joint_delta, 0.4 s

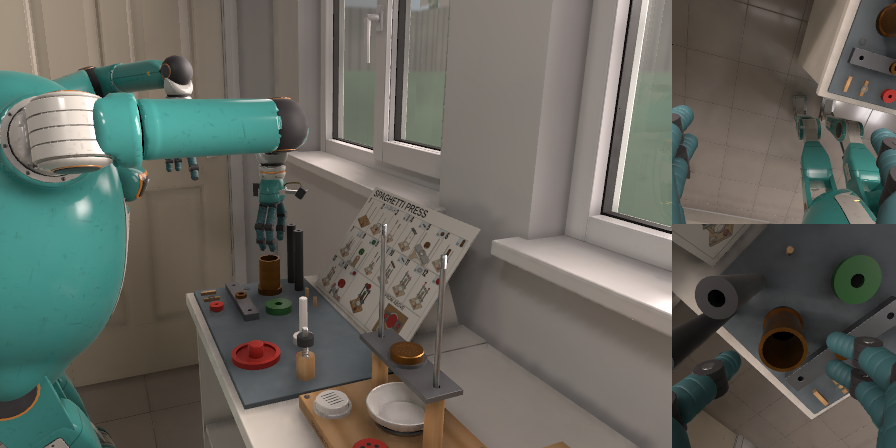R joints 99 28 -84 79 -87 79 30, 486 13 144, 0 0 -100, -76 -65 0, 64, tips 0 -41 145, 12 39 147, -12 39 147. L joints 86 80 -55 127 -75 95 -22, 358 234 287, 0 0 -100, 0 -100 0, 126, tips 0 75 145, 12 -74 147, -12 -74 147. Torso joints 473. Base. Camera -101 -1084 521, 55 79 -27, 82 -57 1

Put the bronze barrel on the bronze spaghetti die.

R471472484486474469506501t500500500i500500500m500500500 B500500500
